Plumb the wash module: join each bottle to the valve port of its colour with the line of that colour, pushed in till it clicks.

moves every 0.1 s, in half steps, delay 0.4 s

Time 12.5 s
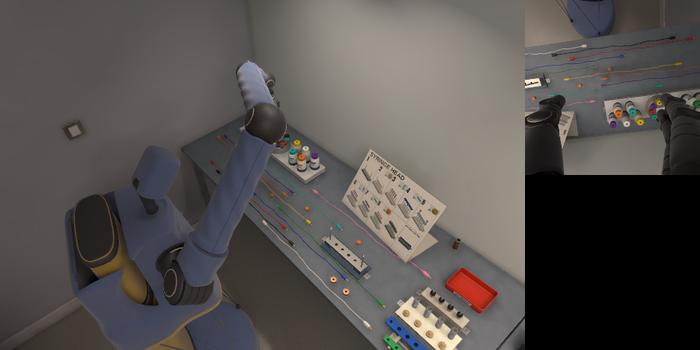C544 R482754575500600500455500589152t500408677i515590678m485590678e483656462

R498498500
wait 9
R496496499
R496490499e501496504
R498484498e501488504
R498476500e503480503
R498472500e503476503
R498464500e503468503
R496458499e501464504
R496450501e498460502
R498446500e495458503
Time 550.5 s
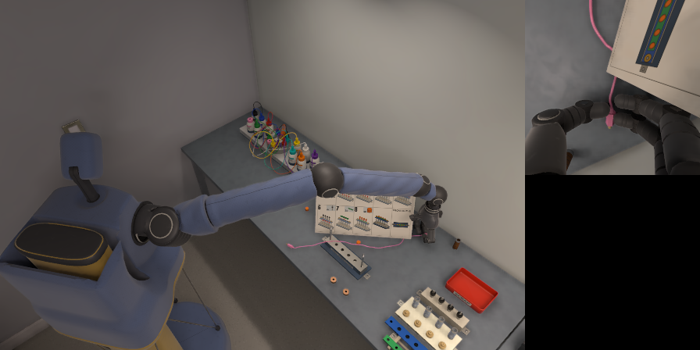C544 R641848493500600500492500600004t500484659i515510660m485512660e526722467

Rt500522485i500487492m500481489
hold
Rt500519487i500491495m500482492
Rt500516489i500493496m500485493
Rt500513492i500495498m500487495
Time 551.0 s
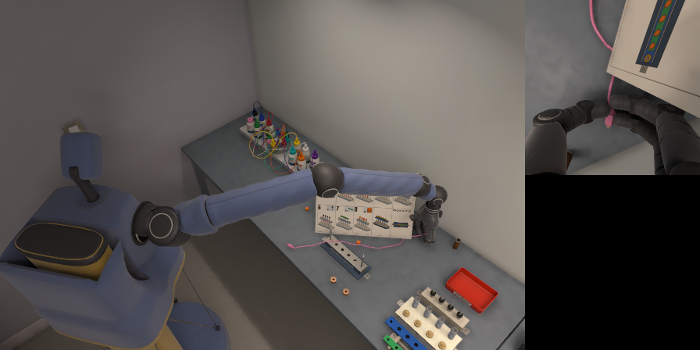C544 R640848493500600500492500600000t500486659i515503657m485512659e526722467

Rt500512493i500497498m500489496
hold
R496496499t500514491i500494497m500487495
Rt500516489i500492496m500485493
Rt500518487i500491494m500483492
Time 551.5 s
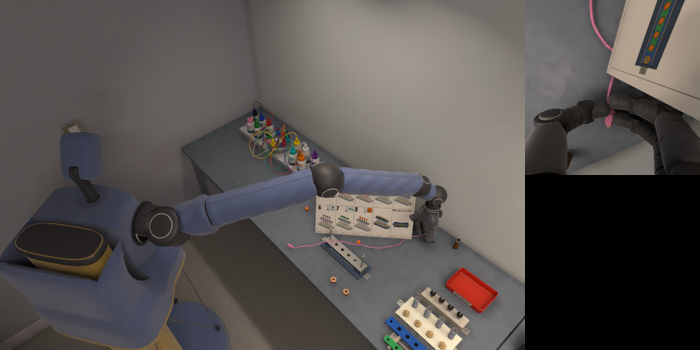C544 R640848493500600500492500600000t500486660i515504658m485511660e526722467

Rt500521484i500488492m500480489
R495494495502500500500t500523482i500487491m500479488
R494492491505502497500
R493492487509504496500t500522483i500488492m500480489
R491492486511504496500t500519486i500490493m500482491
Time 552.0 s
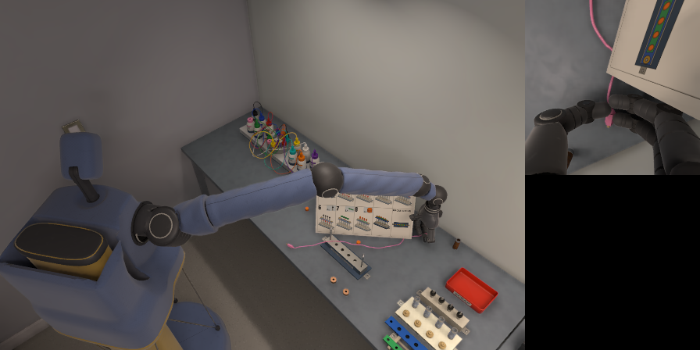C544 R641848493500600500492500600000t500487660i515503658m485511660e526722467

R490492484511506494500t500516489i500493495m500485493
R491494486511506494500t500513492i500496497m500488495
R494496489509504496500
R494496491
R495496495502500500500
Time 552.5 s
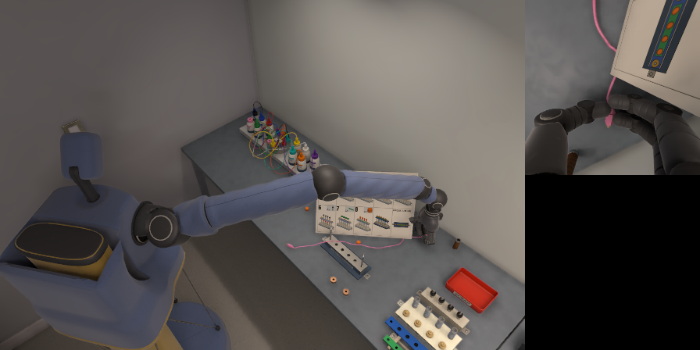C544 R640848491504600507494493600000t500487660i515503658m485511660e527717456

hold
hold
hold
R496494499
R500494498
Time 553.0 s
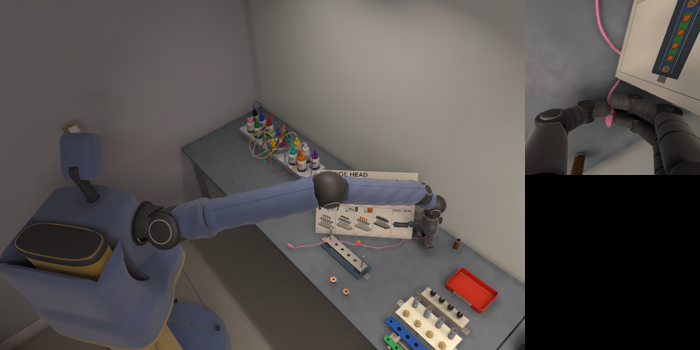C544 R640848489506599512497488599000t500487660i515504658m485511661e527716450

R502494498
R502496498
R502494498
R502494498
R502494498
R503496497
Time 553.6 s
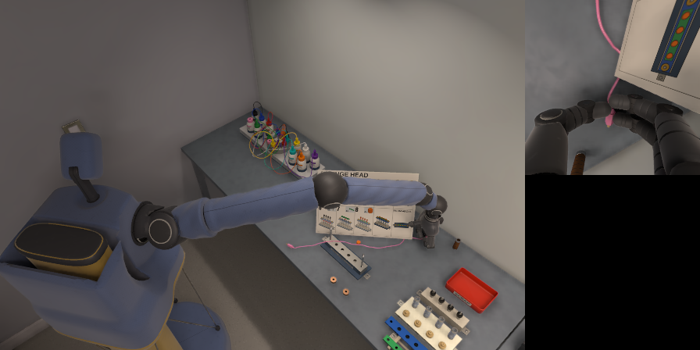C544 R641848489506599512497488599000t500487660i515504658m485511661e527717451

R503494497
R502494498
R502494498
R502494498
R502494498
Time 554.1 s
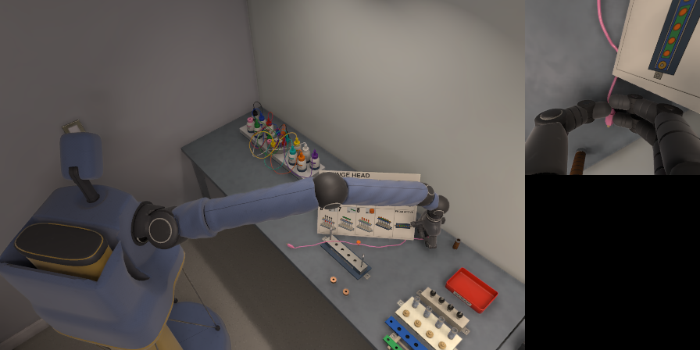C544 R643848488506599512497488599000t500487660i515504658m485511661e527719452

R502494498
R502494498
R502494500
R502494498
R501494496
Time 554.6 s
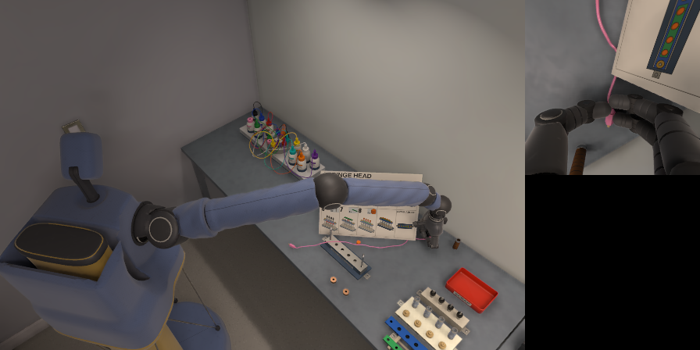C544 R644848488506599512497488599000t500487660i515504658m485511661e527720453

R502494498
R502494498
R500496498
hold
hold
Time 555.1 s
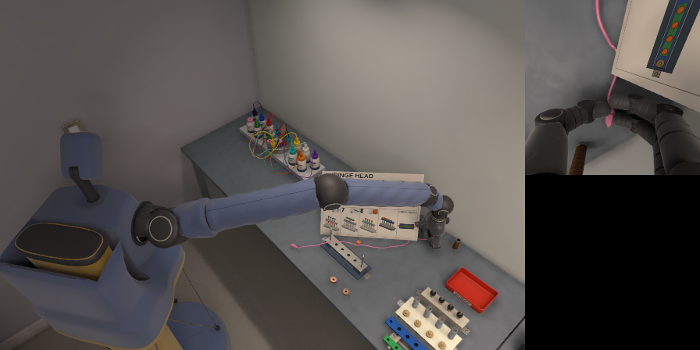C544 R646847488506599512497488599000t500487660i515504658m485511661e528723454

hold
R496494499502500498500
R498494498
R499494496502498500500
R501494496502498500500t500513491i500495497
R503494497503498497500t500515489i500493495m500486493
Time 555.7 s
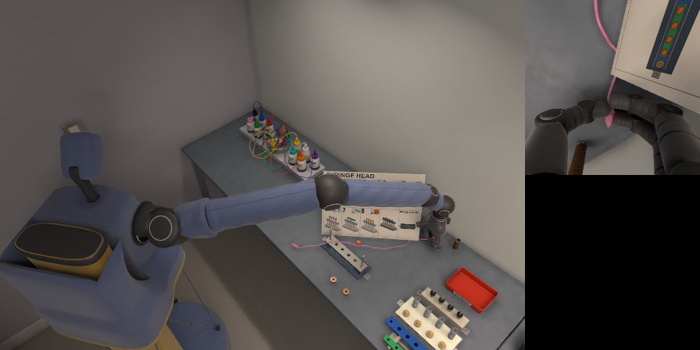C544 R647848488507599512497488599000t500487660i515504658m485511661e528723454

R493494497500500500500t500518487i500491494m500483492
R491494498500500500500t500519486i500490493m500482491
R494494499i500490494
hold
hold
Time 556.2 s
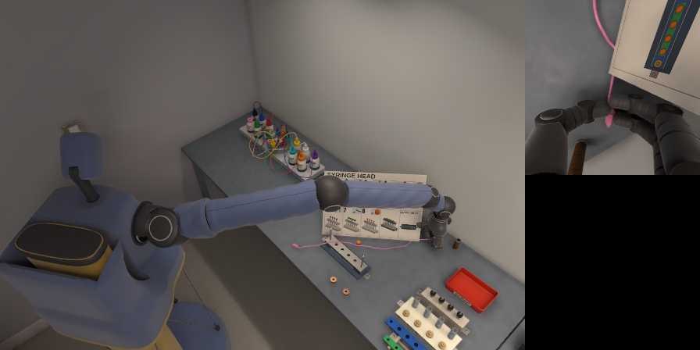C544 R648848488507599514496486599000t500487660i515504658m485511661e528724454

hold
Rt500518487i500491494m500483492
R496494499t500515490i500494496m500486494
R498494500t500513491i500495497m500487494
R500494500t500514490i500494496
Rt500517489i500492495m500485493
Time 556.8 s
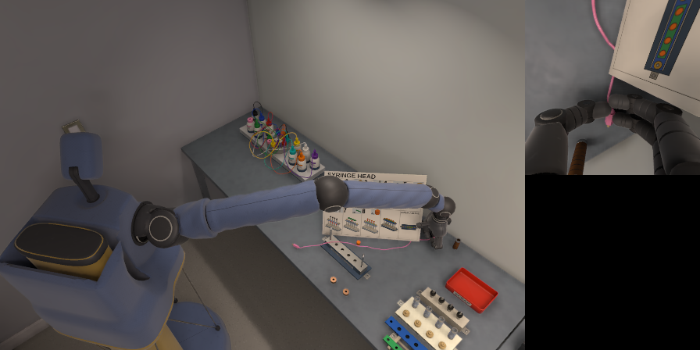C544 R648848488507599514496487599000t500487661i515503659m485511661e528724453

R502492498t500519487i500491494m500483491
R503492497t500521485i500489492m500481490
R503492497t500523483i500487491m500479489
R493494497t500524481i500485490m500477487
hold
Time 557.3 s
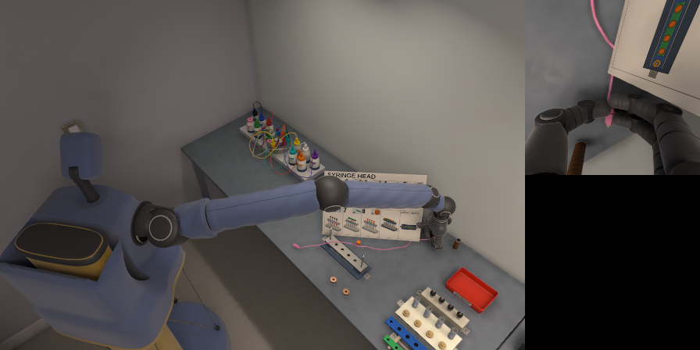C544 R648848488507599514496487599000t500487661i515504659m485511661e528725454

hold
Rt500525481
hold
hold
R498492498
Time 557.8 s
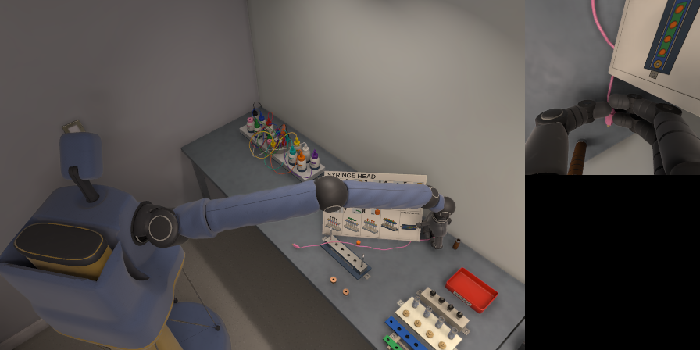C544 R648848488507599514496487599000t500487661i515503659m485511661e528724453

hold
R500492498
R502492498
R503492497
R504492499
R506492499502498498500
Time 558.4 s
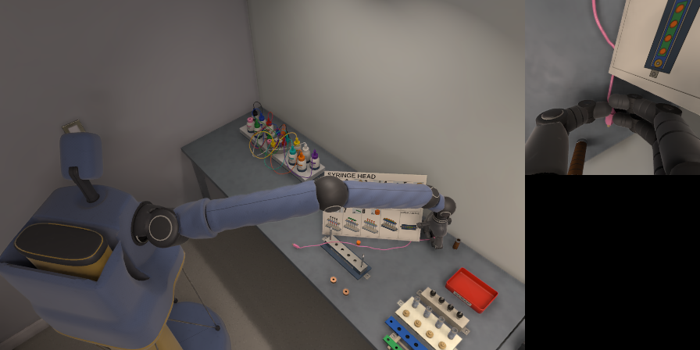C544 R648848488507599514496487599000t500487661i515503659m485511661e528725454

R508492498
R505492497
R503492497500500500500
hold
R505492497
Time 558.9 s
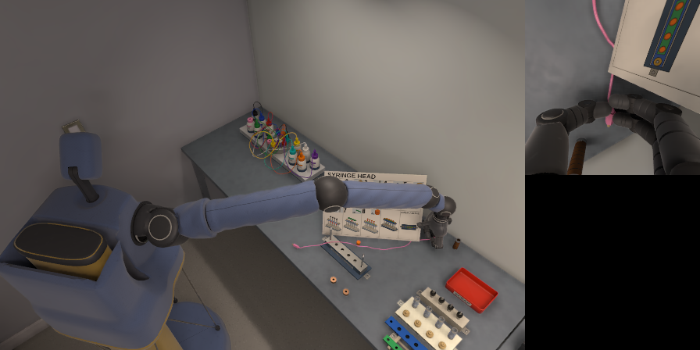C544 R649848488508599514495486599000t500487661i515503660m485511661e528726454

R508492498
R506492499
R503492497
R505492497
R507492496
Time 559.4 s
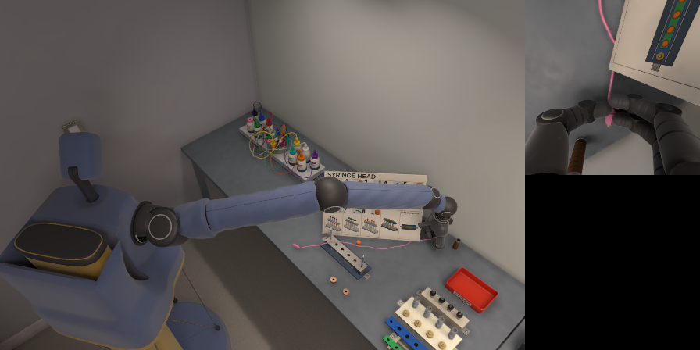C544 R650848488507599514496486599000t500487662i515503660m485511661e529728455

R508492498
hold
R506490499
hold
R503492497
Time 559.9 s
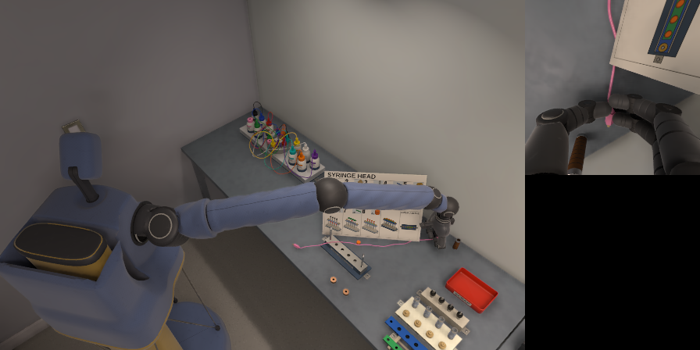C544 R652848488507599514496486599000t500488662i515503660m485511661e529730456

hold
hold
R497492497
R493490495
R492492491
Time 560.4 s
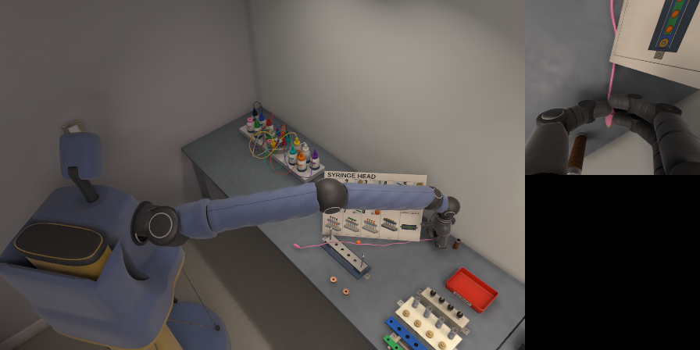C544 R652848488507599514496486599000t500487662i515503660m485511661e529730456

R492492490
R491492486502502498500
R491492486
R491492488
R491492488500502498500t500524481m500478488
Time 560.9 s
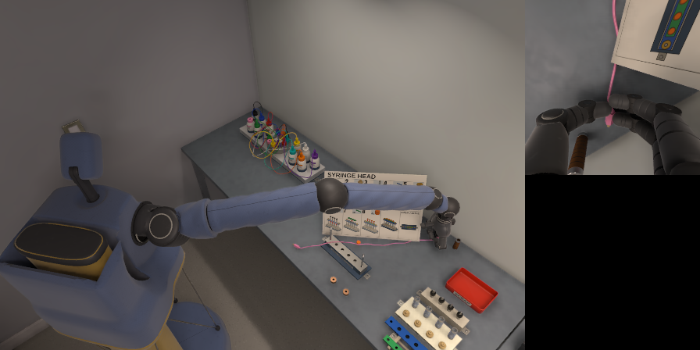C544 R652848487507599514495486599000t500487662i515503660m485511661e529728455

R491492488
R491492488502502500500t500525480i500484489m500477487
Rt500524481i500486490m500478488
Rt500521484i500488492m500480490
Rt500518487i500491494m500483492
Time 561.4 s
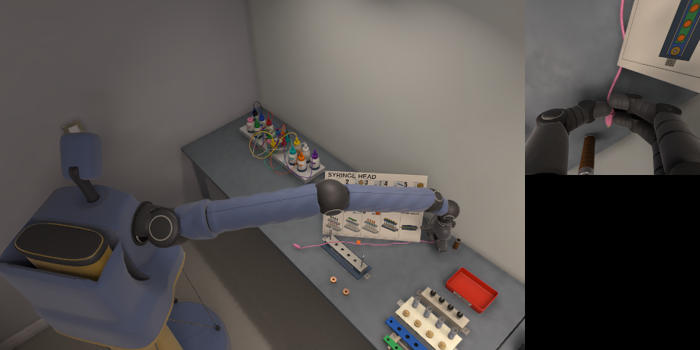C544 R651848484509599514497486599000t500487662i515503660m485511661e528725451

R493494497t500514490i500493496m500486494
R493494497
hold
hold
R496494499
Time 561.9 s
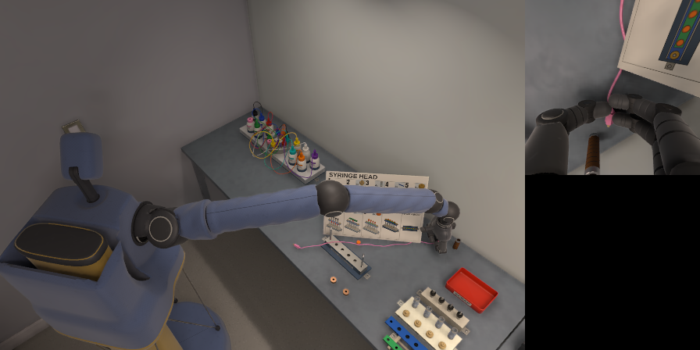C544 R651848482509598515498485599000t500487662i515503660m485511661e528725449

R498494498
R497494497
R497494497t500517488i500492494m500484492
R499494496t500519486i500490493m500483491
R499494496t500521484i500488492m500481490
R499494496t500523482i500487490m500479488
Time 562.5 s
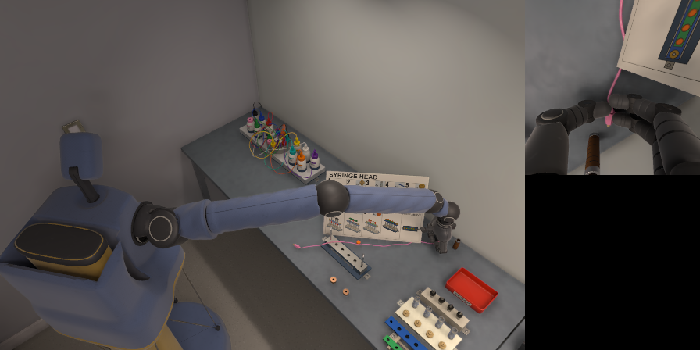C544 R651848482509598515498485599000t500487662i515503660m485511661e529726450

R499494496t500524480i500485489m500478487
R499494496t500525479i500484488m500477486
R499492496
R499492496m500477487
R501494496
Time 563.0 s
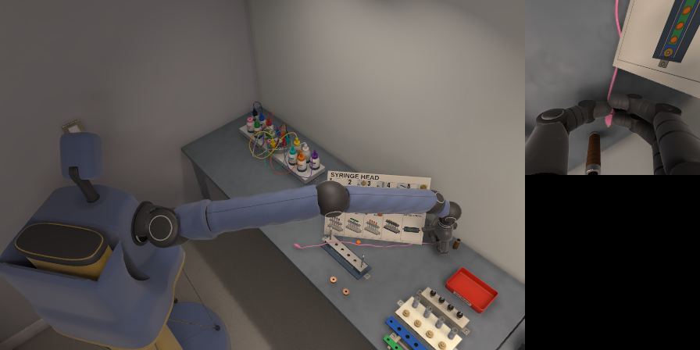C544 R653848482509598515498485599000t500487662i515503660m485511661e529728451

R501494496
R501494496
R502492498
R502492498
R502492498
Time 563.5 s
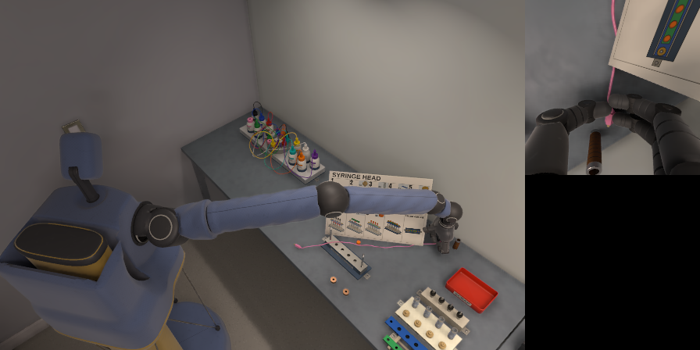C544 R653848482509598515498485599000t500487662i515503660m485511661e529729451

R502492498
R503492497
R505492495
hold
R502490498
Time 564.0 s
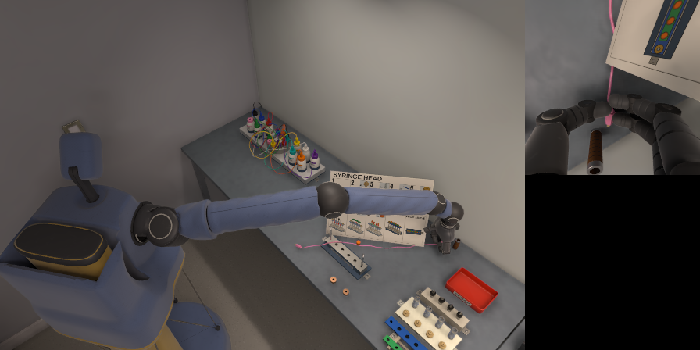C544 R654848482509598515498485599000t500487662i515503660m485511661e529731452

hold
hold
R496492499
R494492499
R490490500
R487492499t500525480i500485489
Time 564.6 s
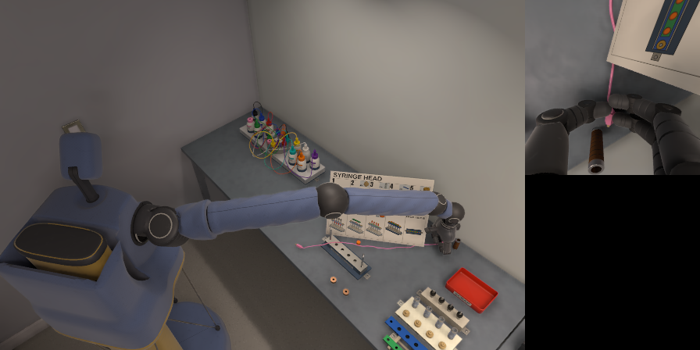C544 R655848481509598515498485599000t500487662i515503660m485511661e529732452

Rt500517486i500493493m500485491
Rt500502493i500508498m500500496
Rt500490496i500518500m500510498
Rt500488498i500520502m500512500
Rt500489500i500514502m500511501
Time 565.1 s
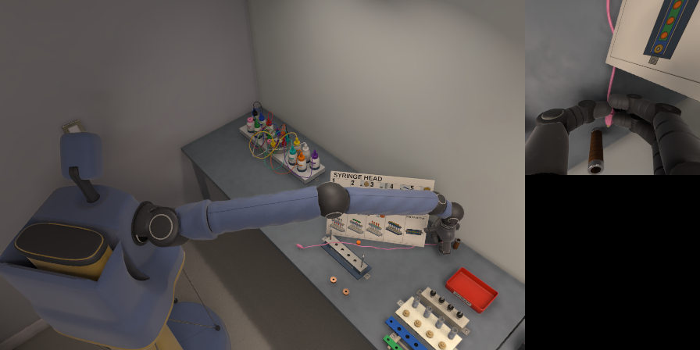C544 R654848481509598515498485599000t500487662i515503660m485511661e529730451

Rt500496501i500505501m500505501
Rm500501500
hold
hold
hold
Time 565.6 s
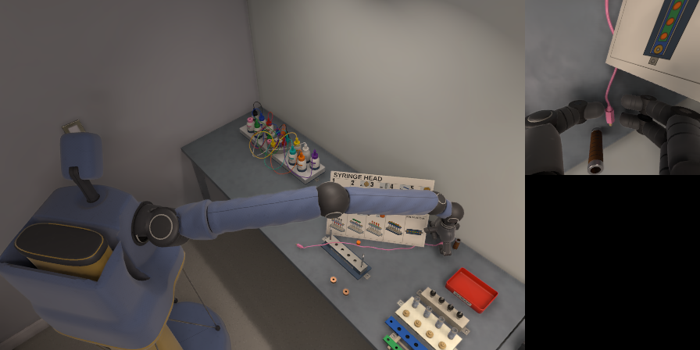C544 R654848481509598515498485599026t500475658i515523660m485523660e529730451

R491492498
hold
R492490500
R492488500
R494482499
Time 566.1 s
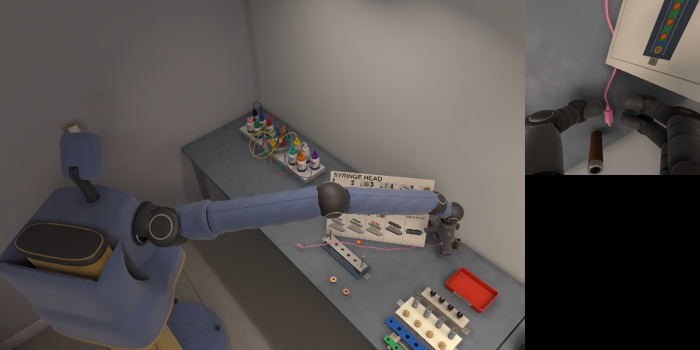C544 R654848481509598515498485599025t500475659i515523660m485523660e529730451

R493474497
R491466498
R491460498
R492460500
R492466500
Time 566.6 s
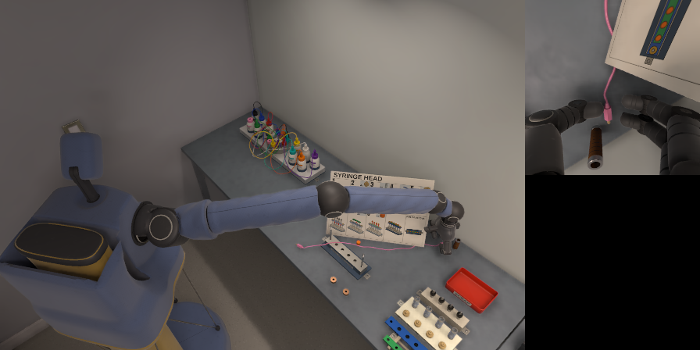C544 R654845481509598515498485599025t500475659i515523660m485523660e529728451

R494478499
hold
hold
hold
hold
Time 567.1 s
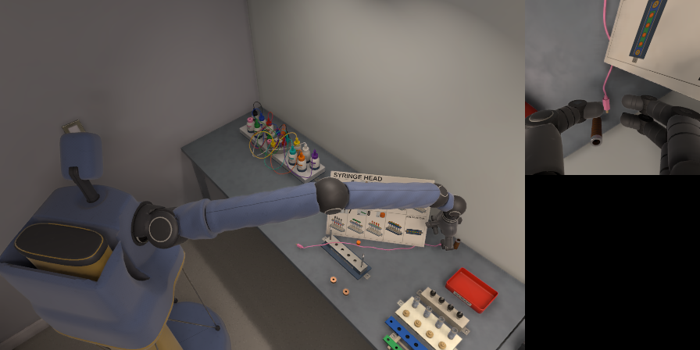C544 R654837481509598515498485599025t500475659i515523660m485523660e528723450

hold
R492494500
hold
R492494500
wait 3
R492492500
R492484500e504512507
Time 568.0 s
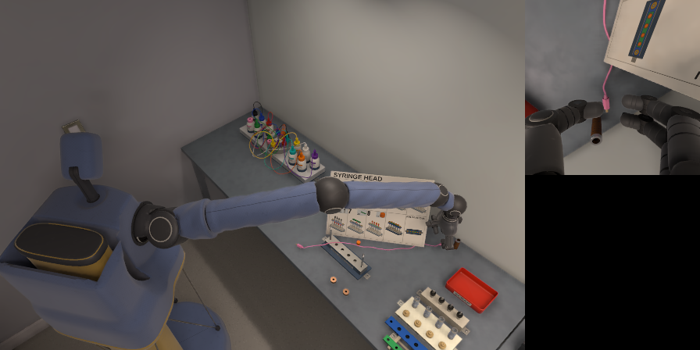C544 R654837481509598515498485599025t500475659i515523660m485523660e528723451

R493474497e504502507
R493464497e504492509
R491458498e504484509
R492448500e502476510
R492438500e502476508
R492446500e504484507
R493452497e504484509
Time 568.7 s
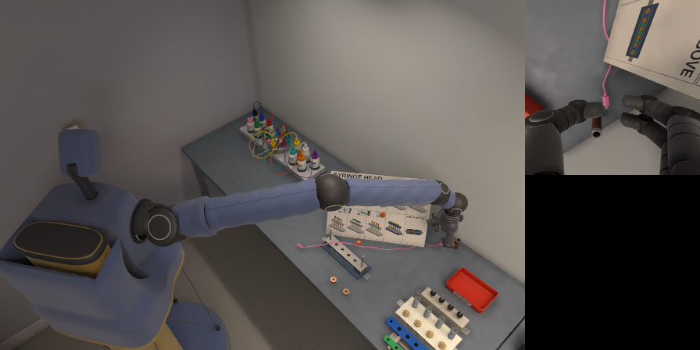C544 R654832481509598515498485599025t500475659i515523660m485523660e528716451

R493456495e504484511
R494452499e504482509
R494450499e504482509
R492450500e504482509
R492450500e504482509
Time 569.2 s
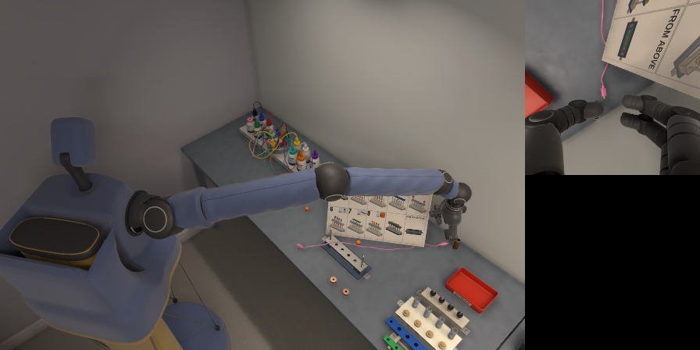C544 R654819481509598515498485599025t500475659i515523660m485523660e528703450

R491450498e504482509
R491456498e504486509
R494456499e504486511
R493450497e504482511
R491448498e504480509
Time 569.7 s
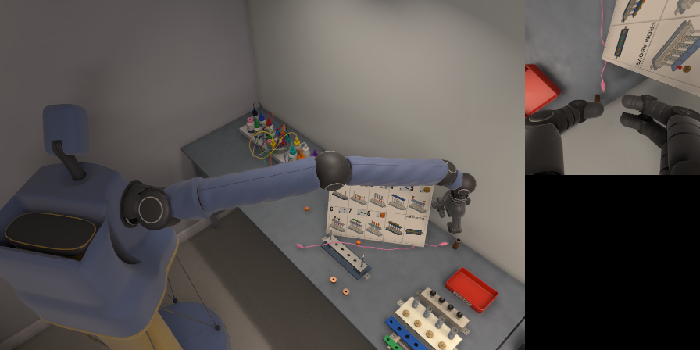C544 R654807482509598515498485599025t500475659i515523660m485523660e528691450

R492450500e504482509
R492452500e504484511
R491452498e504484511
R491452498e504484509
R492454500e504488511
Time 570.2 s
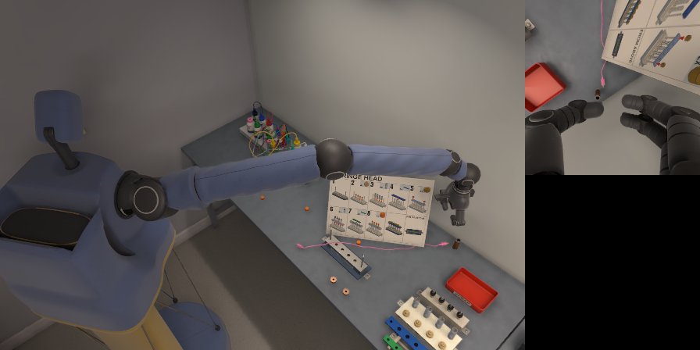C544 R654795481509598515498485599025t500475659i515523660m485523660e528679450

R492464500e504494511
R493474497e504502511
Re504516511
hold
hold
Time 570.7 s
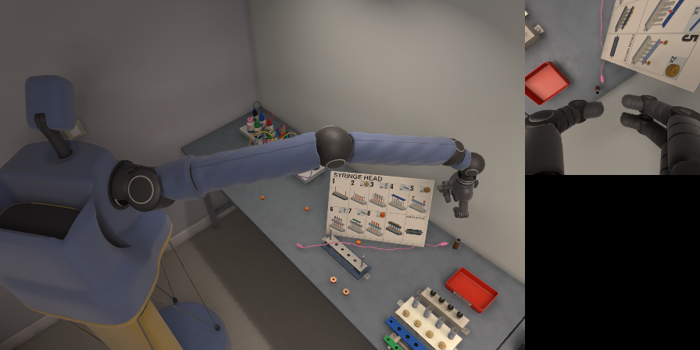C544 R654784482509598515498485599025t500475659i515523660m485523660e528668450

hold
hold
R484478499500504500500t500496500i500504500m500503500
R476464501498506500500
R463450510497508503500t500497500m500503500e497482507
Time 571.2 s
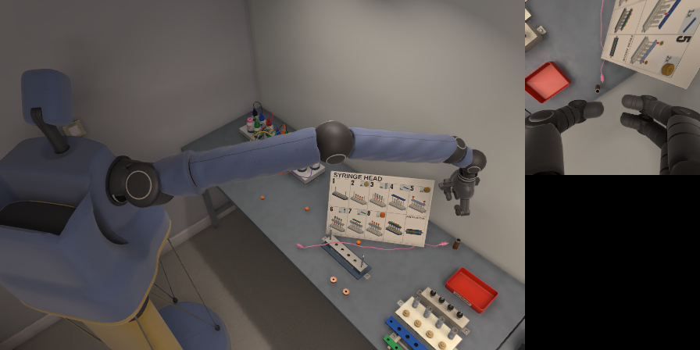C544 R654783481509598515498485599025t500475659i515523660m485523660e528667450

R449442521495512505500e494472511
R437444538493514506500e492466520
R429456552491514508500e487462534
R428470565491512508500e489472545
R429484571491510508500e491482553
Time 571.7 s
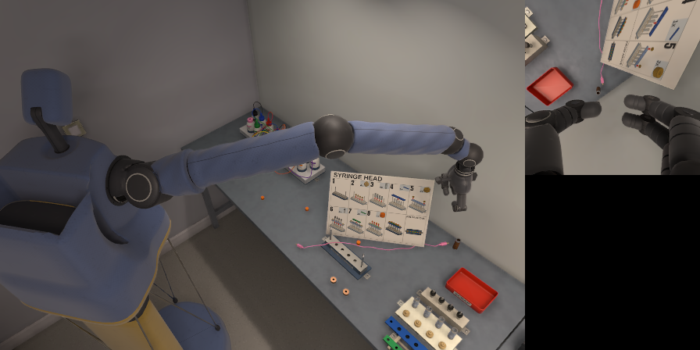C544 R648774484509599513504487599032t500472659i515526660m485526660e526657448

R430492572493510508500
R432496572493508506500
R429500569495508505500
R425500567495508505500
R423504562497506505500
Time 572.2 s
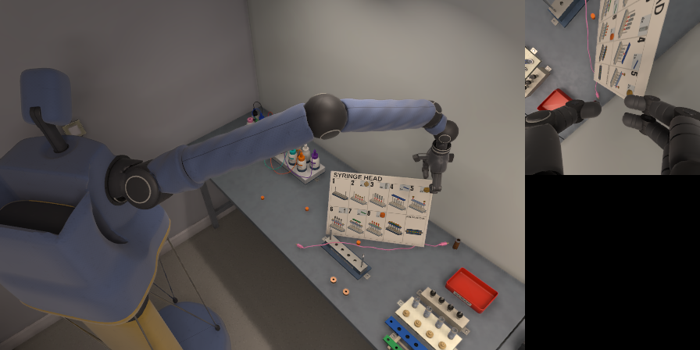C544 R630768501504600505516495599032t500472659i515527660m485526660e521644454

R420508558497504503500
R419514550
R421518542500502502500
R433522533
R448524524
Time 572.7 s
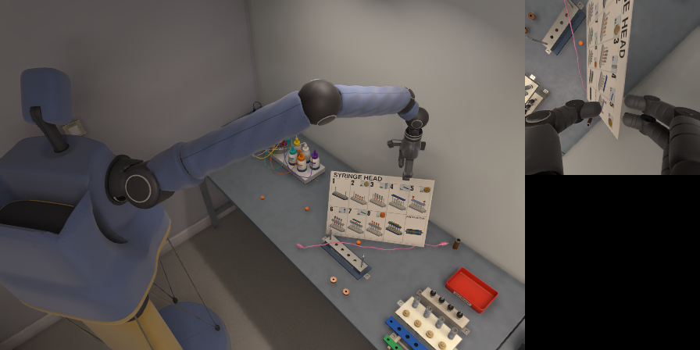C544 R610770519501600500522500598032t500472659i515527660m485526660e519638460

R466522515e504514518
R481516506e504514518
R490506502e505516513
Re506516509
hold
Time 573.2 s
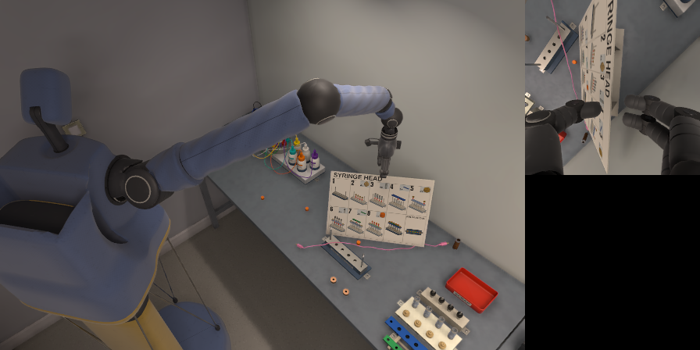C544 R595778528501600500523500597032t500472659i515527660m485526660e519637458

hold
hold
hold
hold
R497496497
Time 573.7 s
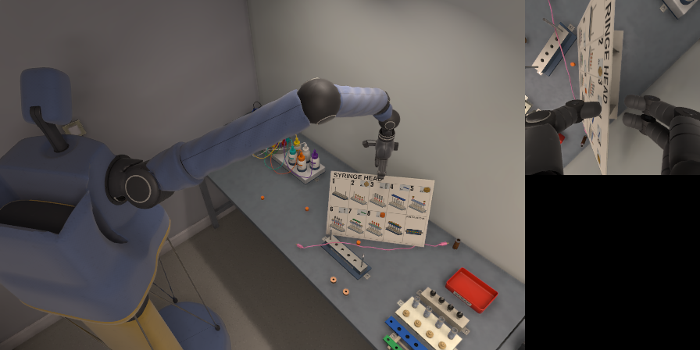C544 R594778528500600500523500597032t500472659i515527660m485526660e519638458

R499498496
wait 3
R495500497t500501500i500499500m500499500
R494508493
R494516491
R496522489
R495524487
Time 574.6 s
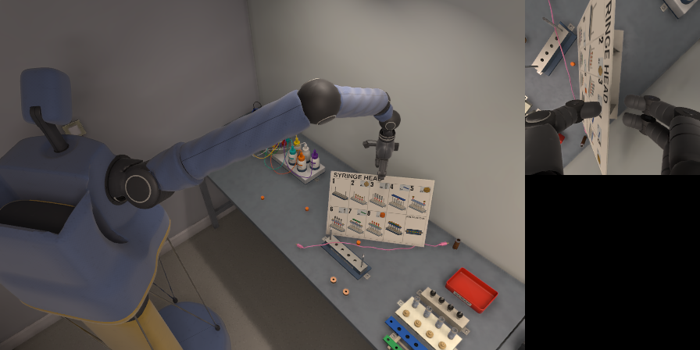C544 R594779528500600500523500597032t500472659i515527660m485526660e519638458

R493522487
R493520487
R495518487
R496514489
R494508493
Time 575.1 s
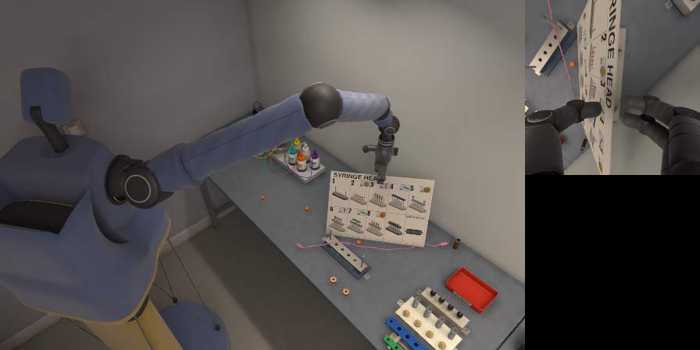C544 R594785526500600500523500597030t500473659i515526660m485526660e521642457

hold
hold
R497496497t500504500i500495500m500496500
Rt500505500m500495500
Ri500495500m500495500
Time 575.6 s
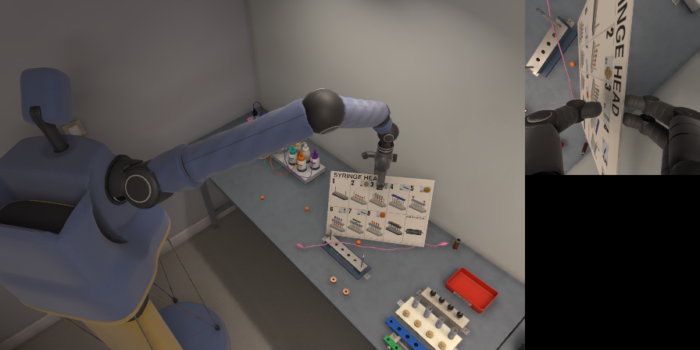C544 R593790524500600500523500597030t500473659i515526660m485526660e522644455

Rt500503500i500495500m500495500
Rt500503500i500495500m500495500
Rt500503500i500495500m500495500
Rt500504500i500494500m500501500
Rt500504500i500494500m500502500
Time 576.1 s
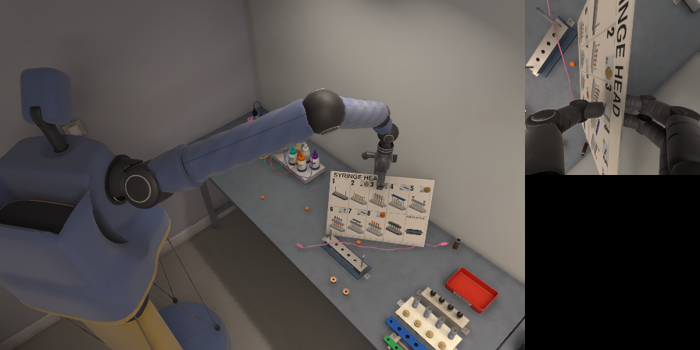C544 R593790523500600500523500597020t500478659i515520660m485520660e522644455

Rt500504499i500500499m500502500
Rt500504499
Rt500504500
Rt500504500
Rt500504500
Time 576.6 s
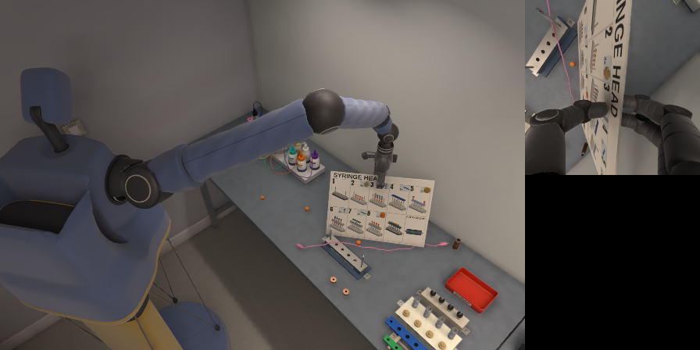C544 R593790523500600500523500597010t500484659i515515661m485519660e522644455

Rt500504500
Rt500503500
Rt500500499i500497499m500498499
Rt500504496i500492496m500494497
Rt500508494i500489495m500491496
Rt500509493m500492496
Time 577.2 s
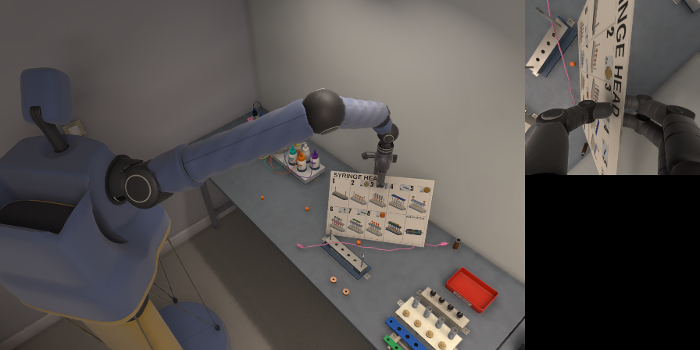C544 R593790523500600500523500597006t500489658i515517661m485518660e522644455

Rt500510494i500490495m500492497
hold
hold
hold
hold
hold
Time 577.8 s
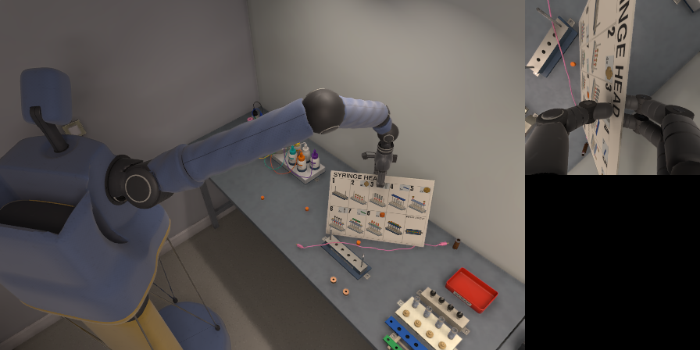C544 R593790523500600499523501597004t500490658i515516660m485516659e522644456

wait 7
R494496499
R492494502
R490494502502498500500
R486496503
R483496506502496500500
R481496506
R479496507500496500500
